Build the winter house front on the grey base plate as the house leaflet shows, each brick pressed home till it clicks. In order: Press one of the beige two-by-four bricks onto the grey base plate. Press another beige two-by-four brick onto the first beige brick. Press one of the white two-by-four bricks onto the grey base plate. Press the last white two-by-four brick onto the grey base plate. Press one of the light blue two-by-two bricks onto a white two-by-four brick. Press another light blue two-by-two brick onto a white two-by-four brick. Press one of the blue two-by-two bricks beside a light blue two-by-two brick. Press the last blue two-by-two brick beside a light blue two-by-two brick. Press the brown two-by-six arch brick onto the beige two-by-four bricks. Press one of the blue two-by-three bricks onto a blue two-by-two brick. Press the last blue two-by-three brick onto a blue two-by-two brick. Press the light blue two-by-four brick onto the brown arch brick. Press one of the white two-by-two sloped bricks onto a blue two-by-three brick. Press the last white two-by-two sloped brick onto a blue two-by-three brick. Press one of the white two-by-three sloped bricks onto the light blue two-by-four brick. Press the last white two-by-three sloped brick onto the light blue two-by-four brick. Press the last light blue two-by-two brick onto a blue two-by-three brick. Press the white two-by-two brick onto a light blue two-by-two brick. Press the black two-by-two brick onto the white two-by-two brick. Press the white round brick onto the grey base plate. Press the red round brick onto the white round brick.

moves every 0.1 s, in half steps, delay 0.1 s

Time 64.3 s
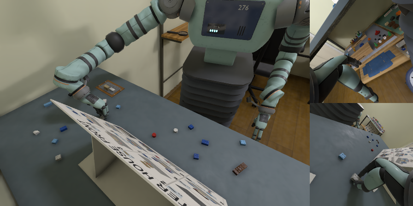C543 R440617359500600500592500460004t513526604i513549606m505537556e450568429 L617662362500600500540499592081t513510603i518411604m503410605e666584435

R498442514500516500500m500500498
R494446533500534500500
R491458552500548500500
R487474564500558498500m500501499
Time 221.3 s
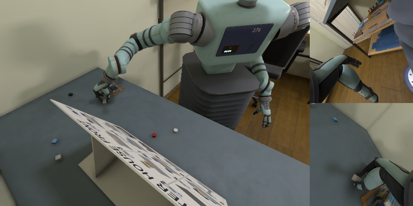C543 R434619385500600500400500503005t513526604i513551606m506537562e473579458 L650680398500600501488499599081t513510603i518411604m503410605e649598484

Rt501512496i502488495
Rt501514495i502487495m500500497
Rt501514496m500500497
hold
Rm500500497
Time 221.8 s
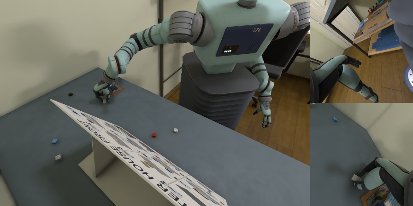C543 R434619385500600500400500503004t512527604i513550605m506537558e473579458 L650680398500600501488499599081t513510603i518411604m503410605e649598484

hold
R500494502
R500486502m500500498
R502474502500498500500
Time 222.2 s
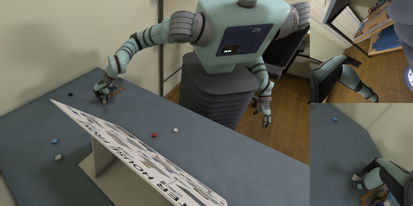C543 R434619385500600500400500503004t512527604i513550605m506537556e473579458 L650680398500600501488499599081t513510603i518411604m503410605e649598484

R503466510500488500500
R503462520500478500500m500501498
R502468530500466500500
R501474538500456500500e561510548
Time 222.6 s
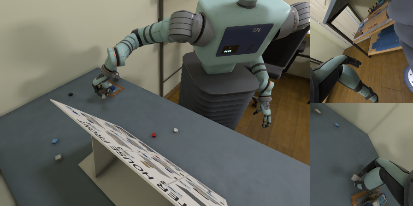C543 R434612388500600501400500490004t512527604i513550605m506538553e474575462 L650680398500600501488499599081t513510603i518411604m503410605e649598484

R502476544498450500500e574530540
R502478546500446502500e575538532
R504482542500448502500e560518526
R503482538500454500500e544498524
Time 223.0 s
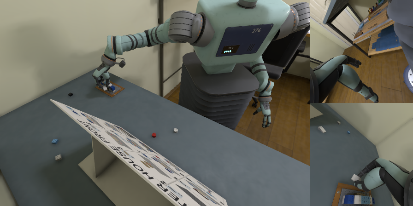C543 R434608398500600500411500454004t512527604i513550605m506538553e489580471 L650680398500600501488499599081t513510603i518411604m503410605e649598484

R501484536502460500500e530504512
R500488532502464500500e523512505
R502494528500470500500e521512503
R501502524500478500500
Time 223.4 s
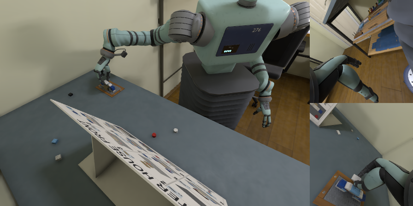C543 R434605406500600500429500430004t512527604i513550605m506538553e496581474 L650680398500600501488499599081t513510603i518411604m503410605e649598484

R502510514500488500500
R501514506
R500514502
R500508500
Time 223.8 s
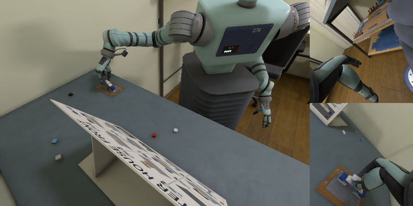C543 R434608408500600499434500424004t512527604i513550605m506538553e499583475 L650680398500600501488499599081t513510603i518411604m503410605e649598484

R502502500
hold
hold
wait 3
R502498502
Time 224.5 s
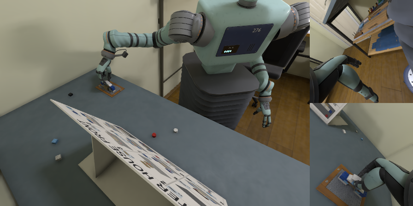C543 R434609408500600500434500425004t512527604i513550605m506538553e500584474 L650680398500600501488499599081t513510603i518411604m503410605e649598484

R505498503
R505500505
R505500505
R505498503
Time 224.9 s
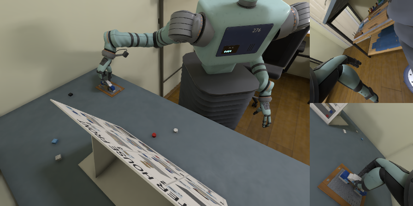C543 R435609409500600499434500425004t512528604i513551605m506538553e501584475 L650680398500600501488499599081t513510603i518411604m503410605e649598484

hold
hold
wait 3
R500500500t502509497i502488497
R500502498t502508497i502490497
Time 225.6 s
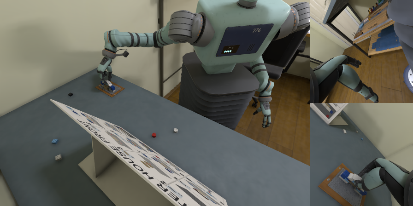C543 R435608410500600499434500425004t512528604i513551605m506538553e501584475 L650680398500600501488499599081t513510603i518411604m503410605e649598484

R500502498t502507498
Rt501506498i501491497
Ri501492498
R500496498t501504499i501494499
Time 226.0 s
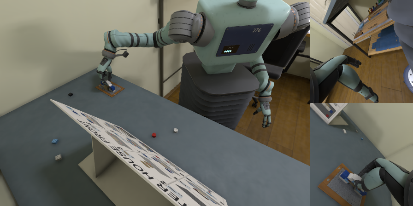C543 R435609409500600500434500425004t513528604i513551605m506538553e501584475 L650680398500600501488499599081t513510603i518411604m503410605e649598484

Rt500502500i500498500
Rt501500500i500501500
R502498500t500499500
Rt500499500i500502500
Rt500498500i500502500
Ri500502500
Rm500500501
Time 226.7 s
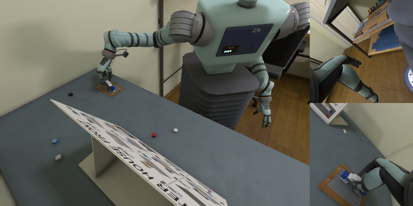C543 R435609409500600500434500425008t513525604i513554606m506538553e501584475 L650680398500600501488499599081t513510603i518411604m503410605e649598484

Rt500499500m500499504
Rt500499500m500498506
Rm500499506
R500488498t500499500m500498504
R502480498502500502500m500499503
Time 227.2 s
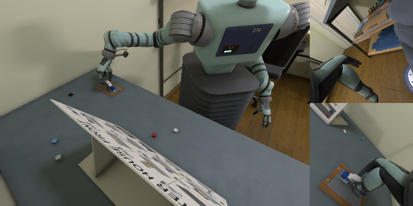C543 R435609409500600500434500425009t513524604i513555606m506536558e501584475 L650680398500600501488499599081t513510603i518411604m503410605e649598484

R506486497510500511500m499500502
R509494495517500520500
R509496493519500524500m500501501e509518495
R509496493522500525500m500501501
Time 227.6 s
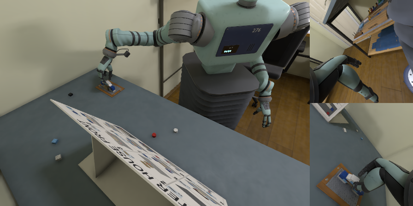C543 R435606409492599506434500425009t513523604i513555606m505536561e501582475 L650680398500600501488499599081t513510603i518411604m503410605e649598484

R509498493522500525500m500501501
R509498493519500522500
R506498497512500513500
hold
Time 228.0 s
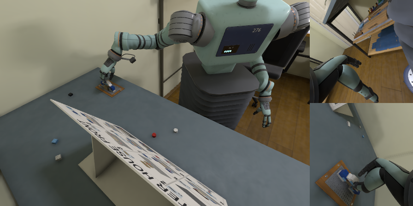C543 R437606408474594521434499424010t513523604i513555606m505537562e502586474 L650680398500600501488499599081t513510603i518411604m503410605e649598484

hold
Rt500502500i500495499
Rt500505500i500493499
R502496498
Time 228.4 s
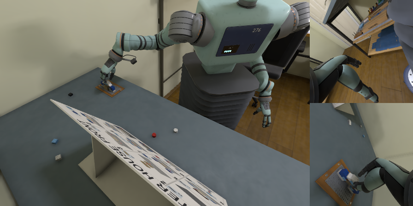C543 R437606408472593523434499424008t513524604i513553606m505537562e503587474 L650680398500600501488499599081t513510603i518411604m503410605e649598484

Rt500504500i500495500
R500498500500500502500t500504500i500496500
R500498500t500504500i500496500
Rt500504500i501495500
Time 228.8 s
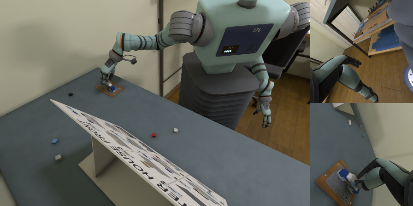C543 R436606408472593523434498424000t513529604i513547605m505537562e503587474 L650680398500600501488499599081t513510603i518411604m503410605e649598484

Rt500504500
Rt500504500i501496500
R500500500t500504500
R500504500t500503499i500496499
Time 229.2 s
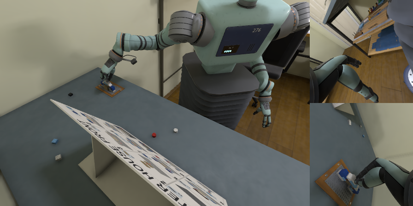C543 R437606408472593523434498424000t513533605i514544606m505537562e503587474 L650680398500600501488499599081t513510603i518411604m503410605e649598484

R498506500t500505498i500494498m500500498
R496508503m500500497
R494512503t501508498i501493498
R495518505m500500497
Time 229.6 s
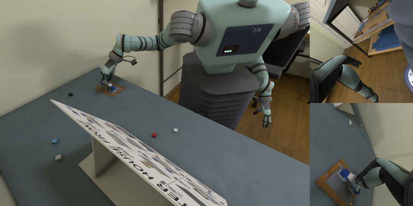C543 R436607408471593522435498424000t512533604i514542605m505537560e503588473 L650680398500600501488499599081t513510603i518411604m503410605e649598484

R493522505t501507498
R489526506m500500497
hold
Rm500500498
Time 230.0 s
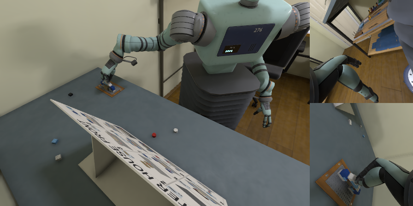C543 R436607408470593522435497424000t512534605i514542605m505537557e504589473 L650680398500600501488499599081t513510603i518411604m503410605e649598484

R489526508501500496500m500500498
hold
hold
R489528508
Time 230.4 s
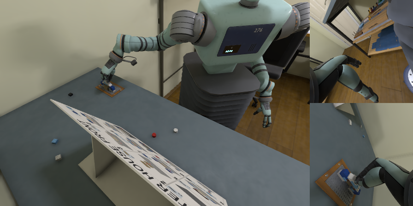C543 R436607408471593522435497424000t512533605i514541605m505537555e503589473 L650680398500600501488499599081t513510603i518411604m503410605e649598484

R489530508
R489532510i501495498
R489534510m500500501e517522492
hold
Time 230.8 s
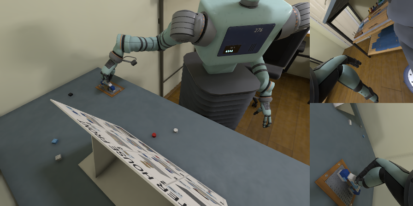C543 R436608408470593521435497424000t512533605i514541605m505537555e503589473 L650680398500600501488499599081t513510603i518411604m503410605e649598484

hold
hold
R491524507m500500499
R495514505i501494498
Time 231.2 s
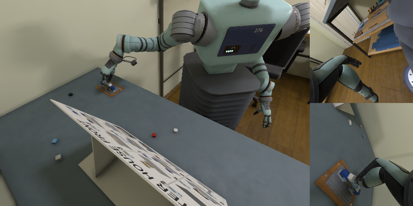C543 R436607408470593521435497424000t512533605i514541605m505537556e504590472 L650680398500600501488499599081t513510603i518411604m503410605e649598484

R501502504
R504490499
R503480490i501494498
R503476475500502498500i501495498
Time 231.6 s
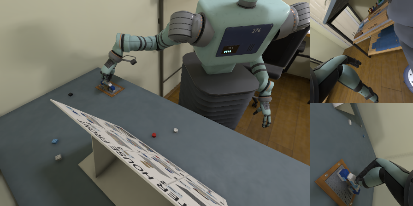C543 R436606408472593522435498424000t512533605i514541605m505537555e503588473 L650680398500600501488499599081t513510603i518411604m503410605e649598484

R504484453497504496500m500500501
R501494429493506495500t501507498e435506464
R498504407491510491500t501502499i500501500m500500502e420516444
R500510393488512487500t501494500i499511502m500500505e412512429
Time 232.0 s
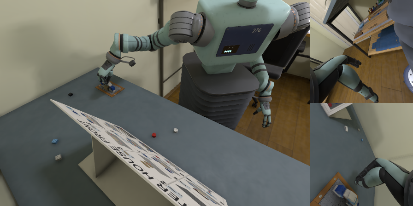C543 R437604396476595520432498427000t512533605i515540605m505537555e492586469 L650680398500600501488499599081t513510603i518411604m503410605e649598484

R500510383486514486500t501488500i498519502m500500505e414516417
R500508381484514484500i498520501m500500505e423516406
R502508381484514486500i499512499m500500503e435516404
R503508385482514488500i500504499e449516404
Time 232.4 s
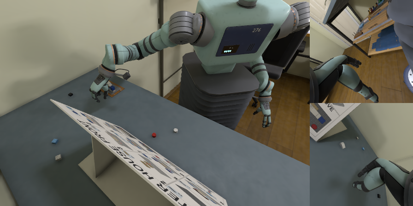C543 R437607370489599512424500435012t513522605i513557606m505537561e474589451 L650680398500600501488499599081t513510603i518411604m503410605e649598484

R502508395485512490500i500500499e464516412
R502508409487510492500
R502508427489508493500
R502508443491506495500
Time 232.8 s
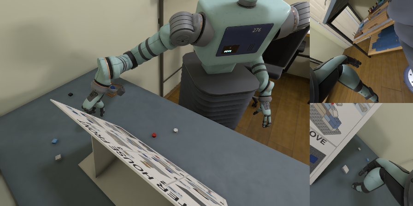C543 R438610347497600504418500442014t513520605i513558605m505537562e465592431 L650680398500600501488499599081t513510603i518411604m503410605e649598484

R503508461494502497500
R503510477
hold
R502500500
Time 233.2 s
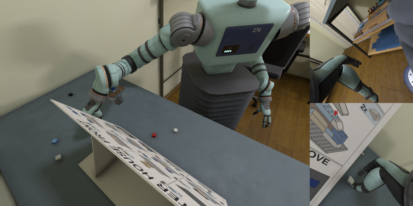C543 R438613340500600501418500443014t513520605i513558605m505537562e464594423 L650680398500600501488499599081t513510603i518411604m503410605e649598484

hold
hold
R502496502500502500500
hold
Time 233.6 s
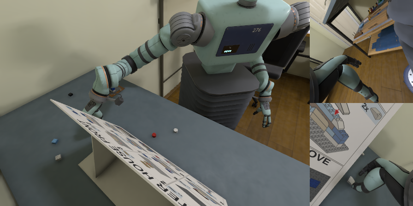C543 R438613340500600500417500444014t513520605i513558605m505537562e464594423 L650680398500600501488499599081t513510603i518411604m503410605e649598484

hold
R505508495500496500500
R507518491500494500500
R505520495
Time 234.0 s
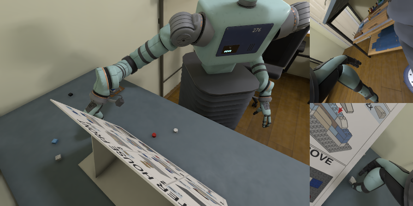C543 R439615339500600500418500443014t513520605i513558605m505537562e464594422 L650680398500600501488499599081t513510603i518411604m503410605e649598484

R504518499
R502514502
R502508502
hold
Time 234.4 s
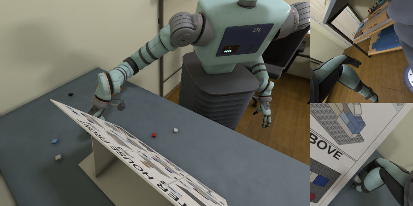C543 R439619338500600500419500442014t513520605i513558605m505537562e466596423 L650680398500600501488499599081t513510603i518411604m503410605e649598484

hold
Rt500504499i500498500
Rt500507499i500496500
Rt500506500i500496500
Ri500496500
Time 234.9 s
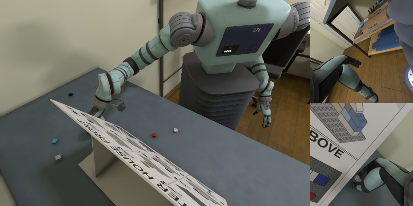C543 R440619338500600500419500442009t513524604i513556605m505537562e466597423 L650680398500600501488499599081t513510603i518411604m503410605e649598484

Rt500503500i500496500
Rt500504500i500496500
Ri500499500
Rt500505498i501495498
Rt500510497i501490497m500500497
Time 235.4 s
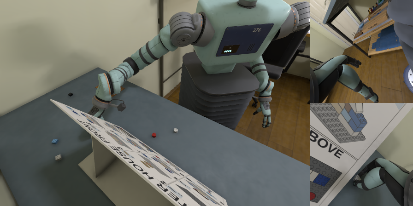C543 R440619338500600500419500442005t513527605i513553606m505537562e466596423 L650680398500600501488499599081t513510603i518411604m503410605e649598484

Rt501513495i502486495
hold
Rt501513496m500500497
hold
